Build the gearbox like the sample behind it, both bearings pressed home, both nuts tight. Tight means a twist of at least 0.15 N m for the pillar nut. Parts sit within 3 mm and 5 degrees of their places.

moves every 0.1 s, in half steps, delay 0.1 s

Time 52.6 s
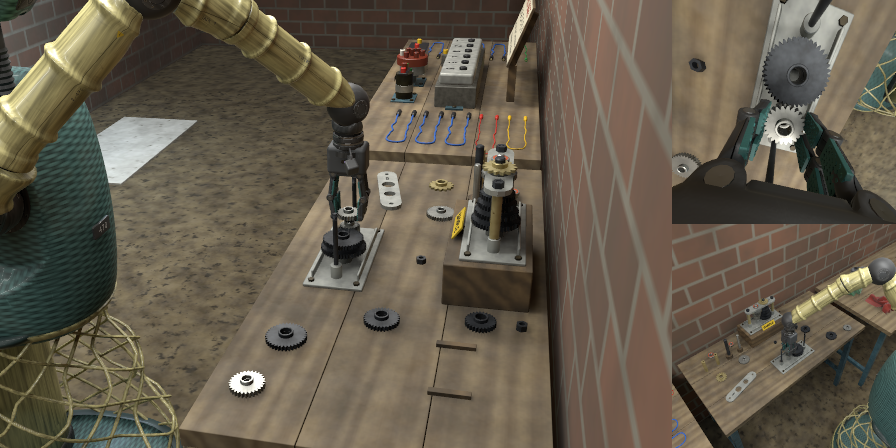C526 R504664614500600500403500523044e425537556

R500504500
R500506500
R500510500
R500510500
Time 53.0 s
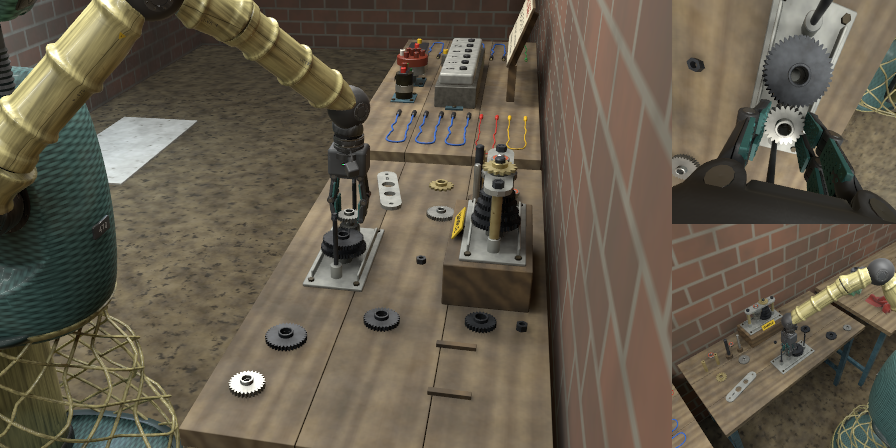C526 R504665615500600500403500523044e426537556

R498508499
R498504499
hold
hold
R500500500
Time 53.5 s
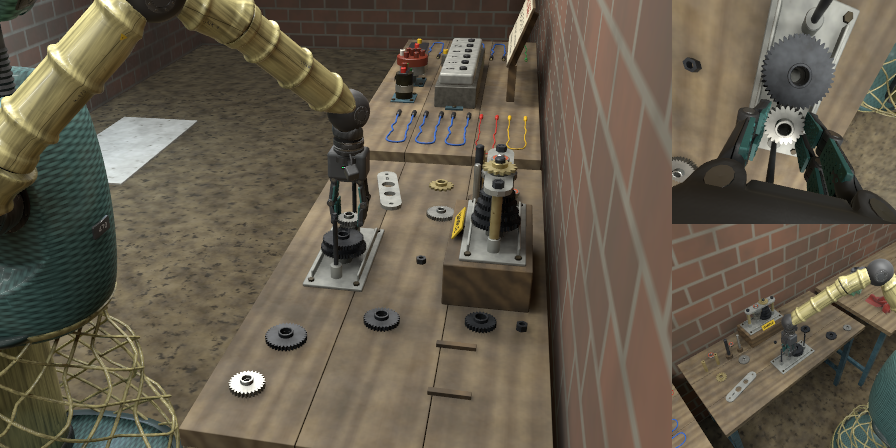C526 R504667614500600500403500523044e427538556

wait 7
R500500500500500500514
hold
hold
hold
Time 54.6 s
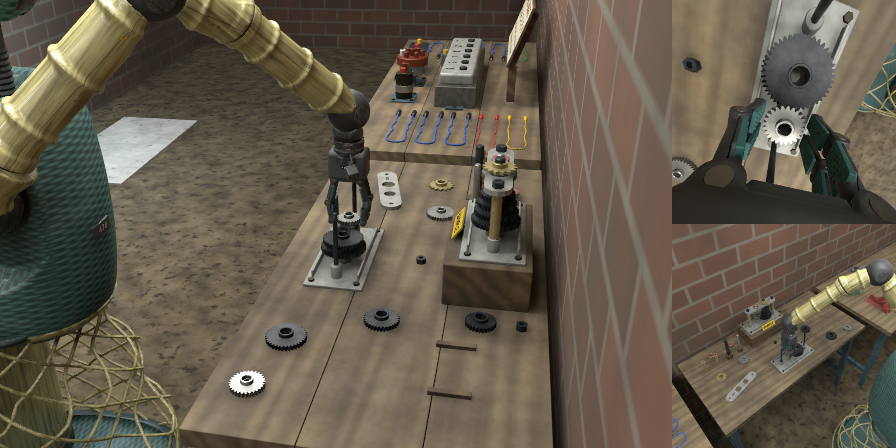C526 R504667614500600500403500523059e427538556

R500496500
R500488500
R498478499
R489462492
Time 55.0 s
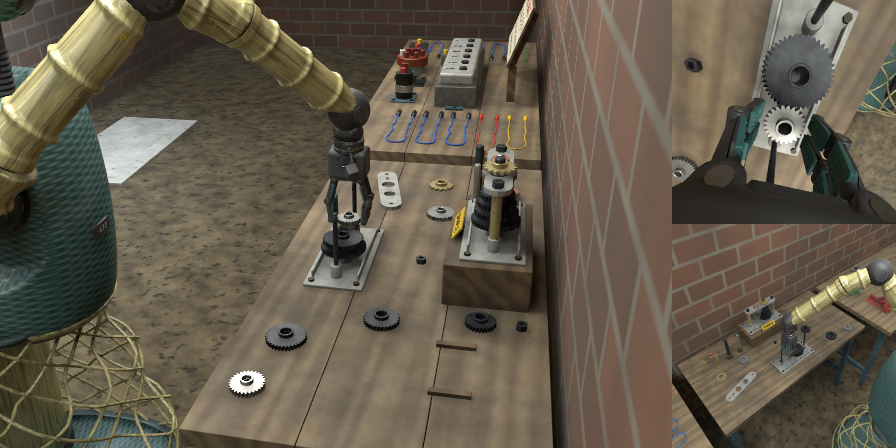C526 R504666614500600500403500523059e426538556

R476454483500500500533
R455468466
R439492452
R427508444
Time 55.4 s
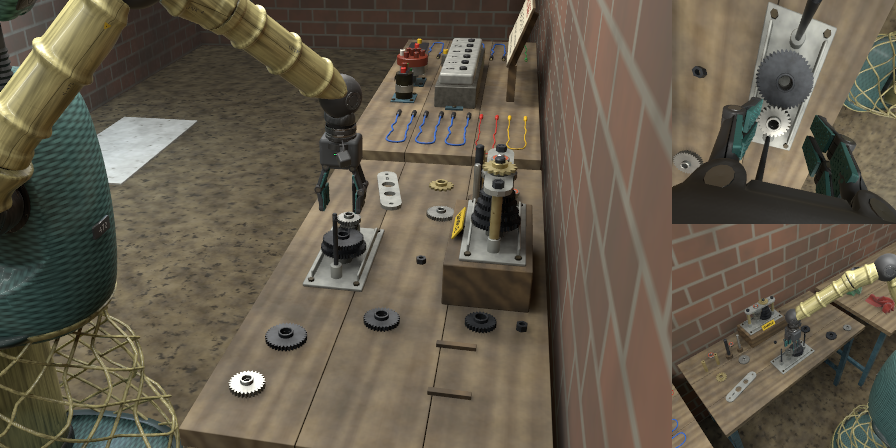C526 R500659612501600500403500523065e420531551

R421514439
R420516436
R424518434499500502500
R430518429
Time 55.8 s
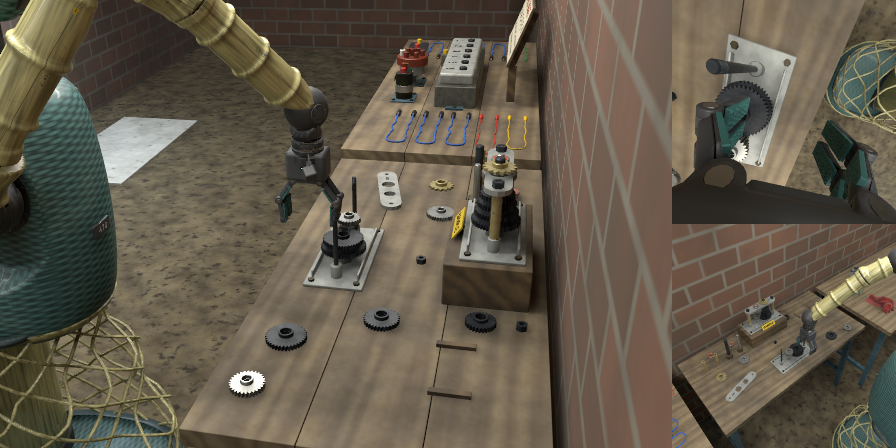C526 R482661597501600501403501523091e410523543

R437520423
R451520414
R463522407
R481522403
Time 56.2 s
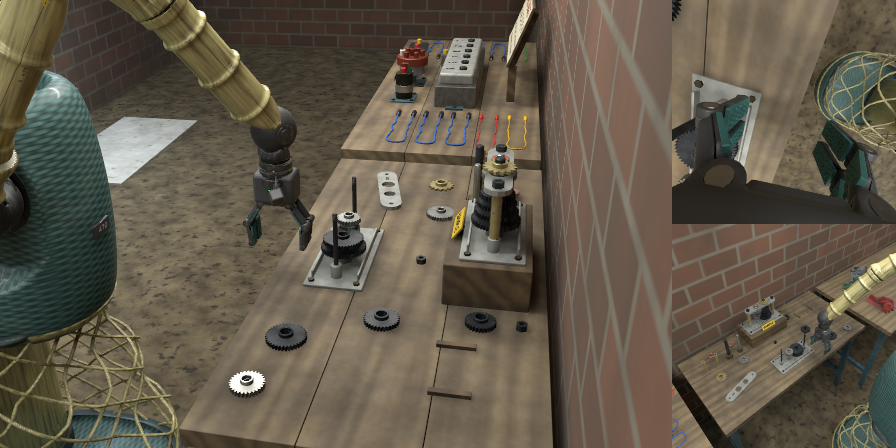C526 R469665582500600500403500523091e403518533

R496522402
R511522402
R521522402
R527522404
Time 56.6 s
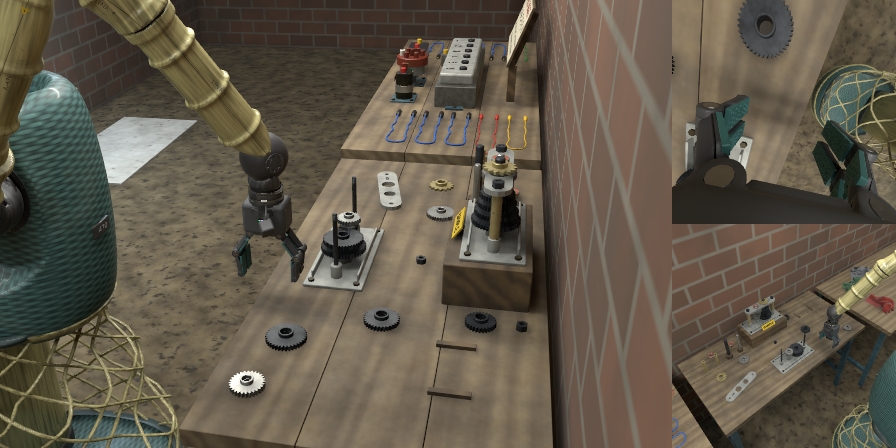C526 R465670560500600501403500523091e402519519

R529524408
R526526418
R521526432
R513522458
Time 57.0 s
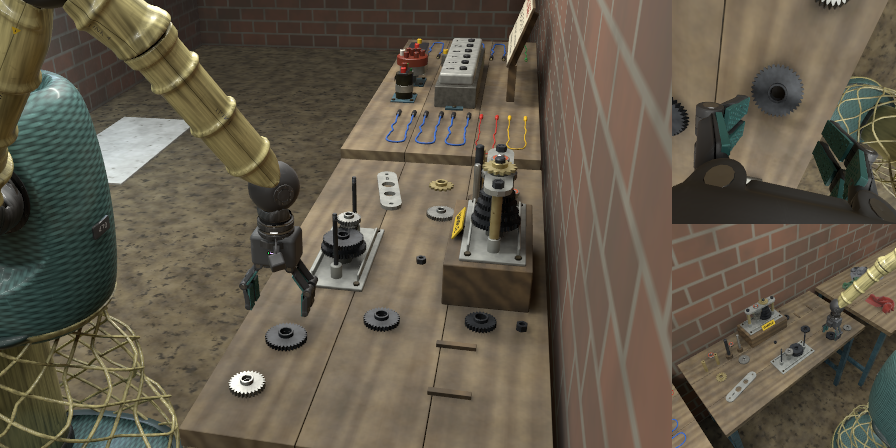C526 R471676537500600501403499523091e405524506

R507516480
R505508493
hold
R500500500
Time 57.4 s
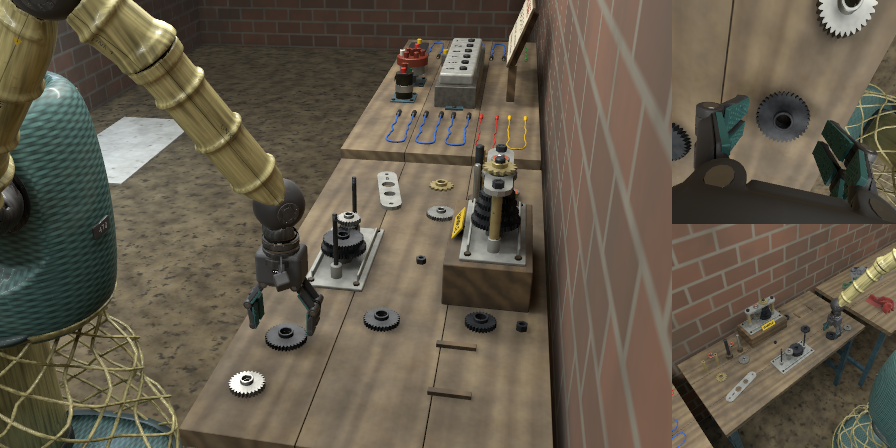C526 R473680531500600500403500523092e407526503

hold
R499500502
R499504502
R502512501
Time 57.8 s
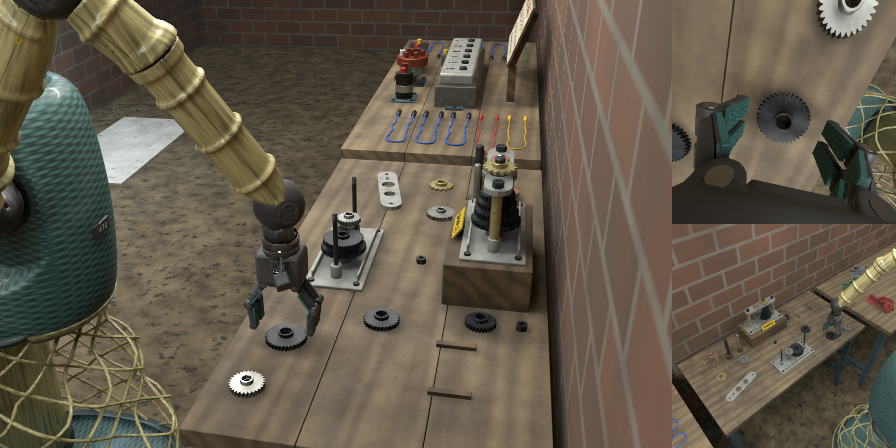C526 R473680531500600500403500523091e407526503

R502520501
R500526500
R499520502
R499512502
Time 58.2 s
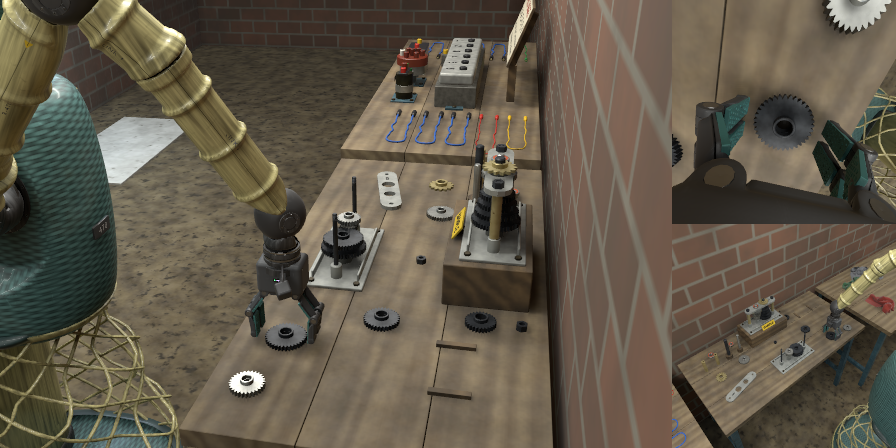C526 R473684531500600500403500523091e410528504

hold
R500502500
R500500500500500500463
hold
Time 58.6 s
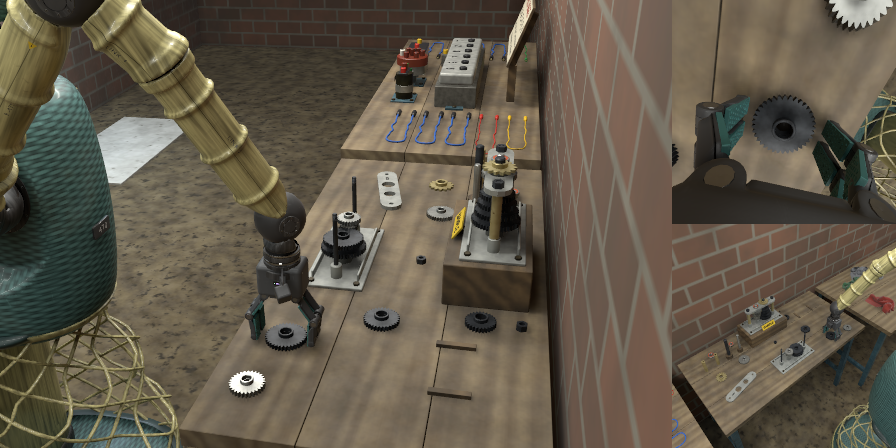C526 R473686531500600500403500523091e412529505

hold
hold
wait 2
R500498500
R500486500
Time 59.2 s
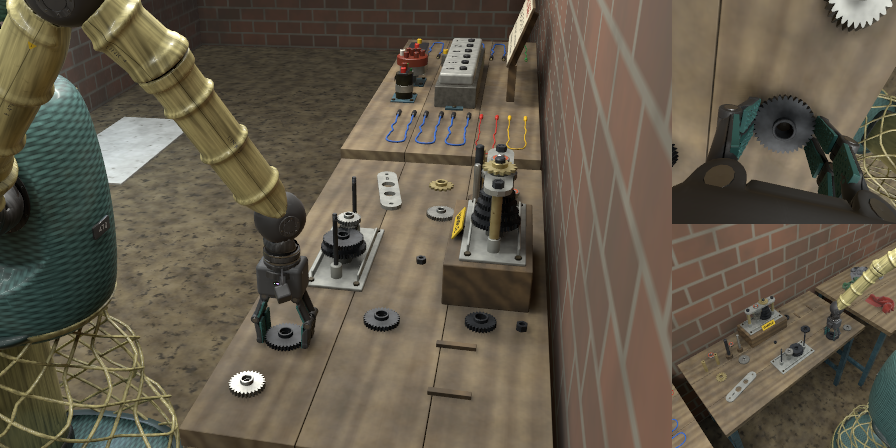C526 R473685531500600500403500523069e412529505

R502470501
R502444504
R503418510
R506404519
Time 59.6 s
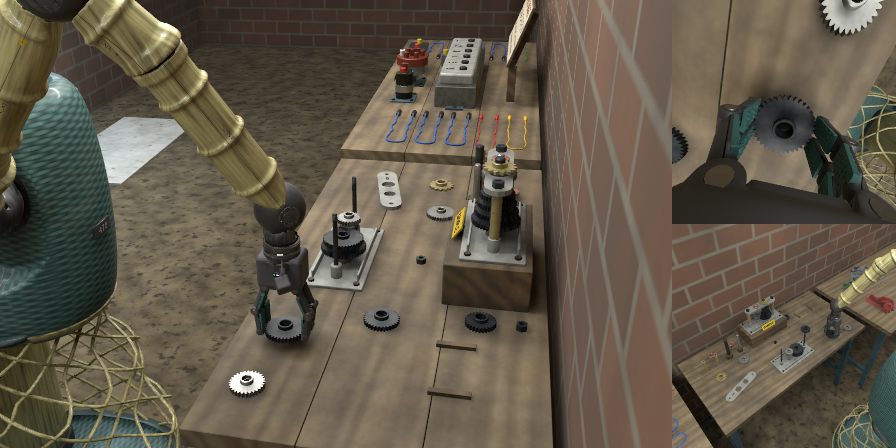C526 R473681531500600500403500523069e407526503

R511400530
R518406547
R527416563
R532432576
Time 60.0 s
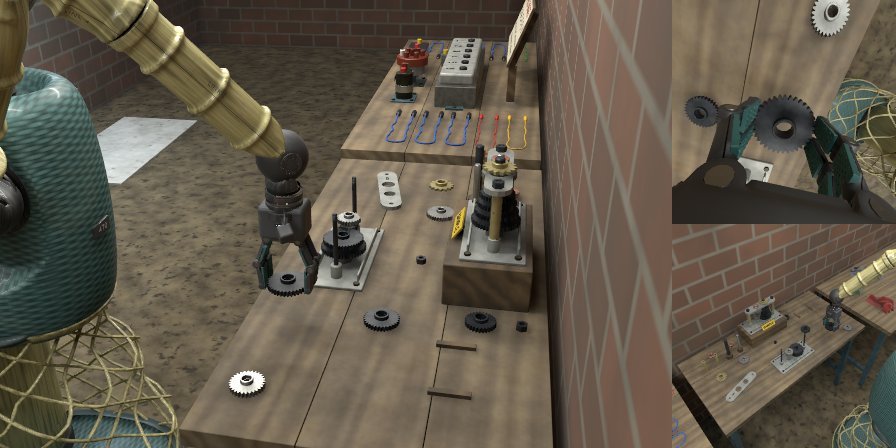C526 R476658538500600500403500523069e396518504

R535446586
R537462593
R539474597
R538482598
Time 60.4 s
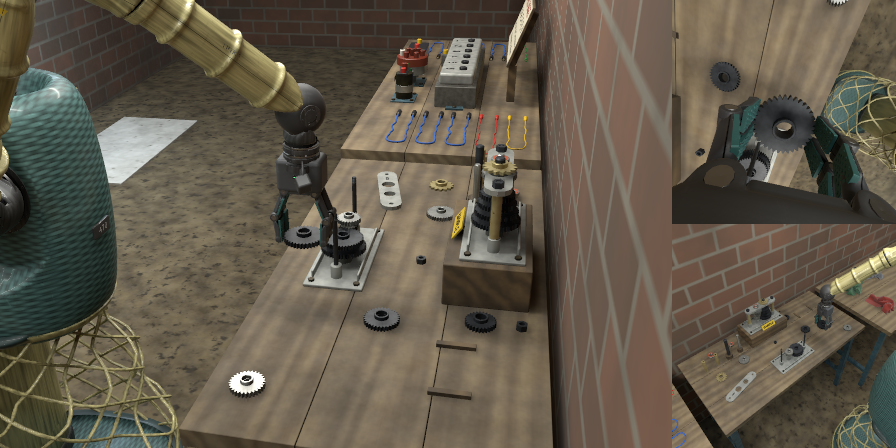C526 R483646557500600500403500523069e397517515

R539484601
R537484600
R538488595
R536496591
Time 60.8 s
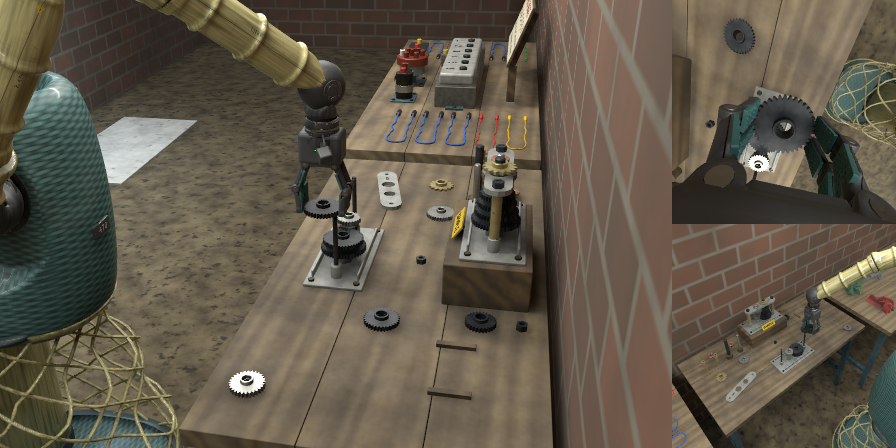C526 R492643579499600500403500523069e405519529

R533512582
R525544562
R517572542
R508584523
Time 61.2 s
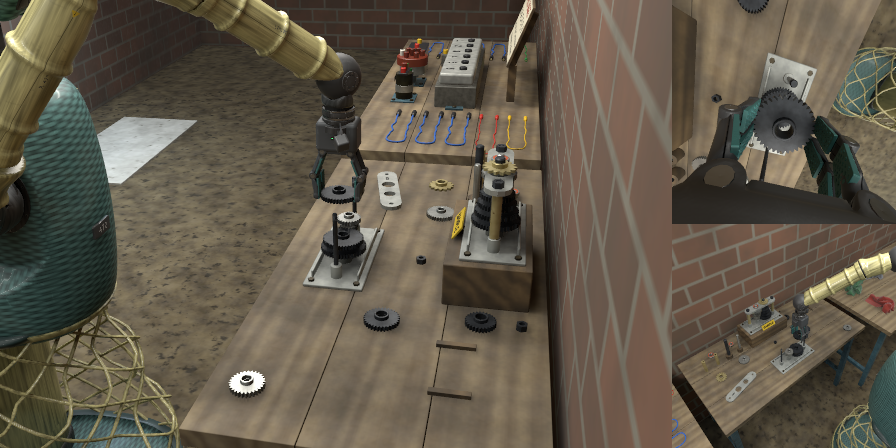C526 R499646597499600500403499523069e414525542

R501576508
R499554502
R500532497
R500512497
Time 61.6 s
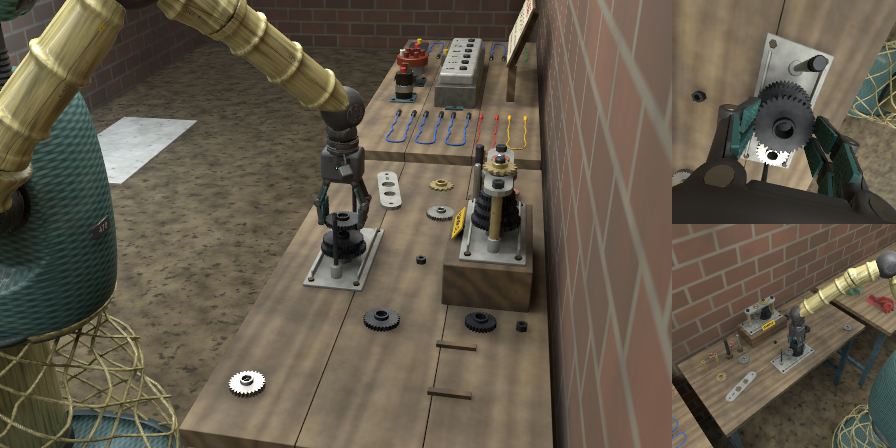C526 R501663600500600500403500523069e422532547

hold
hold
hold
R498504499
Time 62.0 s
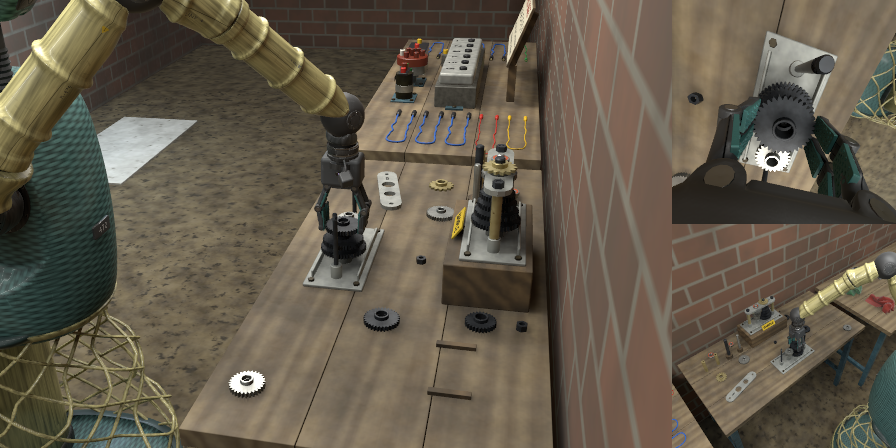C526 R501665600500600500403500523069e422533547

R498508499
R499510502
R499508502
R500508500
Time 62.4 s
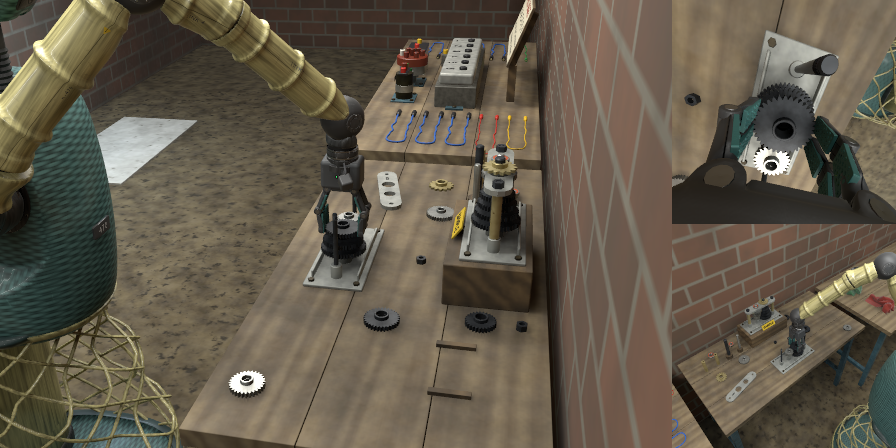C526 R500666600500600500403500523069e423533548

R500506500
R500504500
R500498500
hold
hold
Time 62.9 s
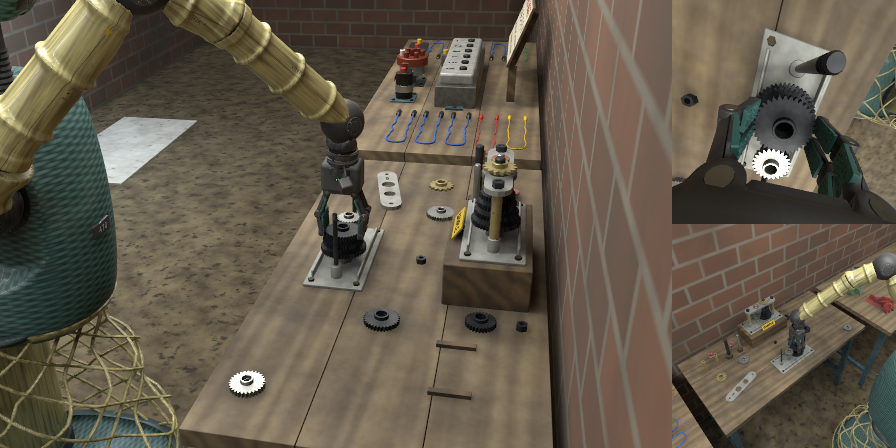C526 R501668600500600500403500523069e424534548

hold
hold
hold
R500500500500500500513
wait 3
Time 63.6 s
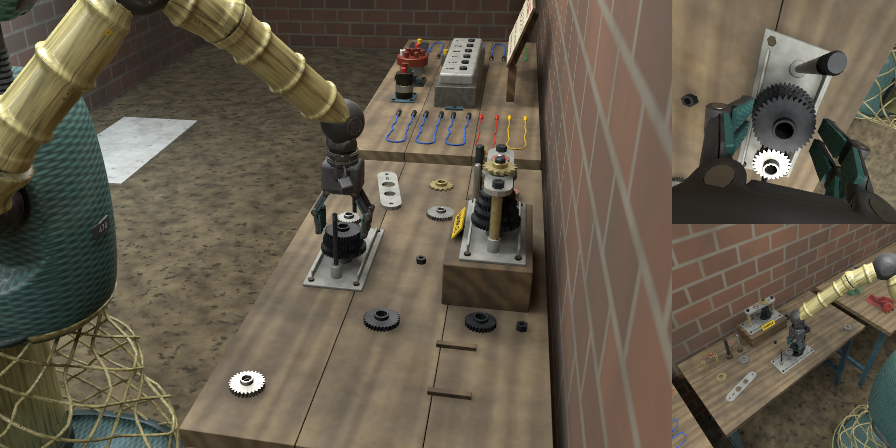C526 R501668600500600500403500523083e424534548

R500496500
R500488500
R500474500
R498456499
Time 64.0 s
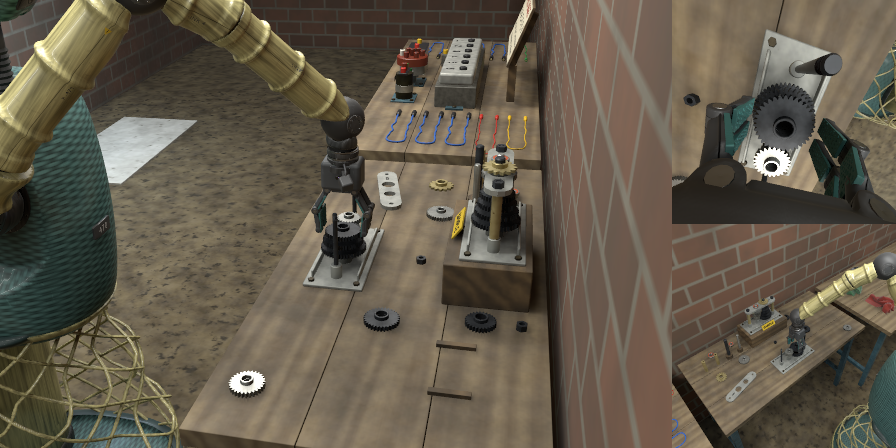C526 R501666600500600500403500523082e423533548

R497438500
R500420500
R501412498500500500460
R500422500500500500460
